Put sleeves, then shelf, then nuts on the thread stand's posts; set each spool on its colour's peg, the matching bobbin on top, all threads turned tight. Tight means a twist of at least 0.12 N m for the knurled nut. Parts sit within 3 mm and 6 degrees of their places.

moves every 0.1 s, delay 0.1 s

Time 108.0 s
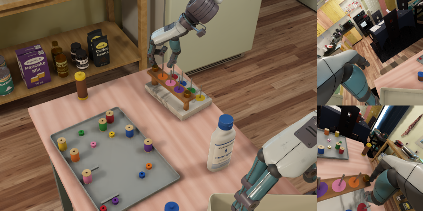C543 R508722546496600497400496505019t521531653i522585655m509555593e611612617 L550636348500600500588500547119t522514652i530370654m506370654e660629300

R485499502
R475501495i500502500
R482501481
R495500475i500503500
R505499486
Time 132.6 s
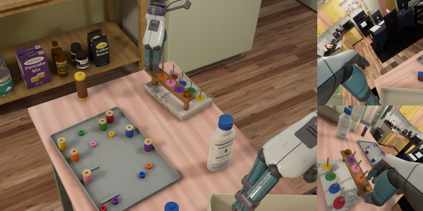C543 R501719541500600500474499403038t522528653i534587654m509587654e598623613 L550636348500600500588500547119t522514652i530370654m506370654e660629300

R500504499500496500500i500499500
R500507499t500499500
R500507499t500499500
Rt500504499i500498500m500498499
Rt500502500i500499500m500499500
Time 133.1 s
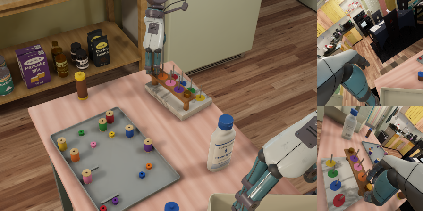C543 R501722541499600499480499402035t522530653i534585654m509585654e596626612 L551636348500600500588500547119t522514652i530370654m506370654e660629300

Rt500503500m500498500
Rt500498501m500500501
Rt500502500i500497500m500497500
R499500501t500505500i500493500m500494500
Rt500509500i500490500m500490500
Rt500511500i500490500m500495500
Rt500502500i500496500m500495500
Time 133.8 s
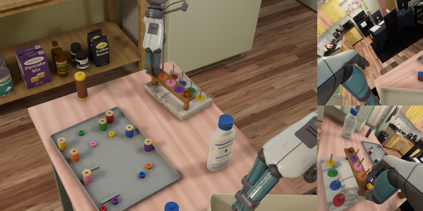C543 R500722541499600499480499402021t522537653i534578654m509578655e596626612 L551636348500600500588500547119t522514652i530370654m506370654e660629300

Rt500503499
Rt501516495i498493497m500493497
Rt503528490i498487495m499488494
Rt504533487i497485494m499487493
R500500499500501500500
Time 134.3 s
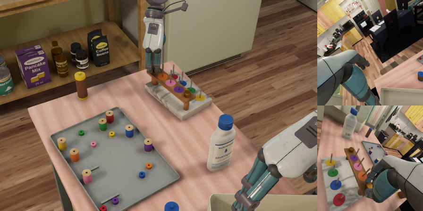C543 R500722541499600500480499402012t522540653i534574654m509571653e596626612 L550636348500600500588500547119t522514652i530370654m506370654e660629300

R500499499500506500500t504533487i497484494m499487494
R500499498500512500500t504532487
R500499498500515500500t504530489m499488495
R500499499500516500500t503528489i497486495m499490495
R500499499500516500500
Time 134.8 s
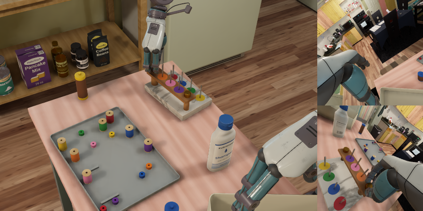C543 R500722541500600500464500407011t521541653i534574654m508571653e598623613 L551636348500600500588500547119t522514652i530370654m506370654e660629300

R500499499500516500500t503524492i498488496m500492496
R500499499500516500500t503520494i498489497m500494498
R500499500500516500500t503522493i498488496m500492497
R500499500500516501500
R500499500500516501500t502517495i498491497m500494498
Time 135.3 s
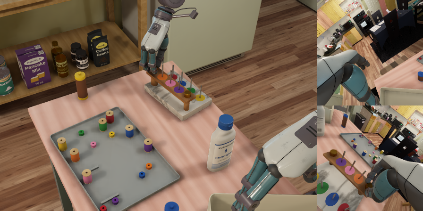C543 R500722541500600500436500423011t521541653i534574655m508572654e602616614 L551636348500600500588500547119t522514652i530370654m506370654e660629300

R500499499500516501500t502516495
R500499499500516500500m500495497
R499499500499517500500t503517495m500494497e502490499
R499499500499517500500t503515495
R500499499500516501500
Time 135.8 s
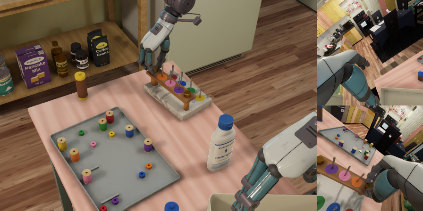C543 R500722541501600499416500445012t521540653i534574655m508572654e602610613 L551637348500600500588500547119t522514652i530370654m506370654e660629300

R500499500500516500500t503518494i498490496
R500499500500516500500t503521493i498489496m500492497
R499499500500517500500t504522493i498488496
R500499500500517501500t504519494i498489496m500493497
R500499500500517501500t504522493i498488496m499492496
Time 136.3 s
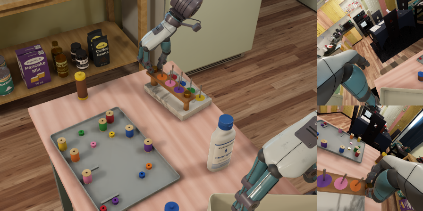C543 R501722541500600500404500472012t521541653i534574654m509572654e603611614 L551636348500600500588500547119t522514652i530370654m506370654e660629300

R499499500500516500500t504518494i498490496m499493496
R499499500500516500500t504520494i498489496
R499499500500517501500t505522493i497488496m500492497
R499499500500517501500t505526491i497486495m500490496
R499499500500516500500t506527490m500489495
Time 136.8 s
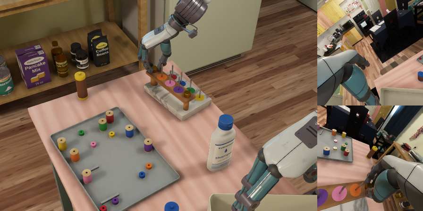C543 R500722541500600499400500498012t520541653i534573654m509572654e602615614 L551636348500600500588500547119t522514652i530370654m506370654e660629300

R499499500500516500500
R500499500500517500500t507526491
R500499500500517500500
R500499500500517500500t507524492i497487495m499490495
R500499500500516500500
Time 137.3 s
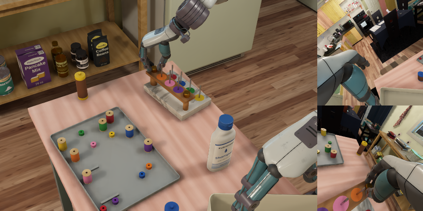C543 R500722541500600499404500527011t520541653i534573654m509572654e599620613 L550636348500600500588500547119t522514652i530370654m506370654e660629300

R500500500500511500500t507523492i497488495
Rt507522493
Rt508522493
hold
Rt508519494i497490496m499491496
Rt503508498i499496499m500496499
Rt500499500i501500500m501500500
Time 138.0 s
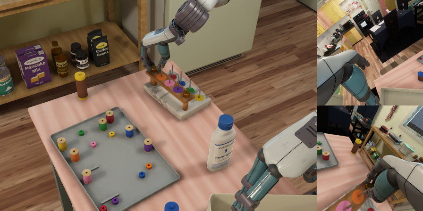C543 R500722541500600499408500539013t519540653i534574654m509574655e597623612 L551636348500600500588500547119t522514652i530370654m506370654e660629300

Ri501500500m500501500
Ri500501500
Rt501500500m500501500
Rt501498500i499502500m500502500
Rt501494500i499506499m500507499
Rt502491500i499511499m500511499
Rt502494500i500508500m500508500
Rt502498500i500504501m500503500
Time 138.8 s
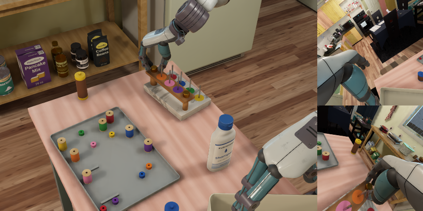C543 R500722541500600499408500539027t519533653i534581654m509582654e596623612 L551636348500600500588500547119t522514652i530370654m506370654e660629300

hold
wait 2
R499501499500499500500
R499501499500487500500
R499501500501472500500
R500499501501462500500
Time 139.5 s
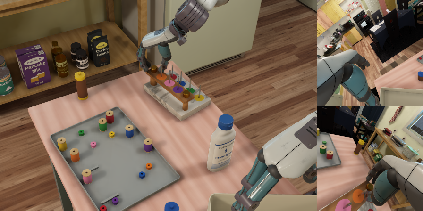C543 R500722540500600499404500527033t521531653i534585655m509585654e597622613 L550637348500600500588500547119t522514652i530370654m506370654e660629300

R501500501500460500500
R501500501499465500500
R500500500499471500500
R499500500499475500500e501489498
R499500500500477500500
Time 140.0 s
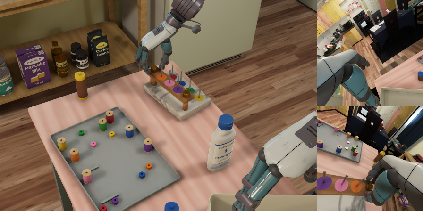C543 R500723541500600500407500463033t521531653i534585655m509585654e602610613 L551636348500600500588500547119t522514652i530370654m506370654e660629300

R499499500500479500500
R500499500499481500500
R500500501499482500500e500508502
R500501501500482500500
R500500501500479500500
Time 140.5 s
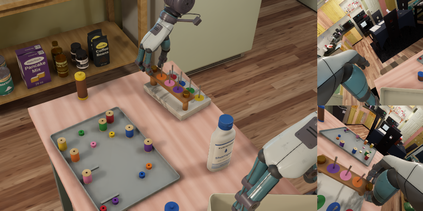C543 R500722541500600500423499436033t521531653i534585655m509585654e601609613 L551636348500600500588500547119t522514652i530370654m506370654e660629300

R501501501500477500500
R500500500500476500500
R500500499500472499500
R500501500501466499500
R500501500500472500500
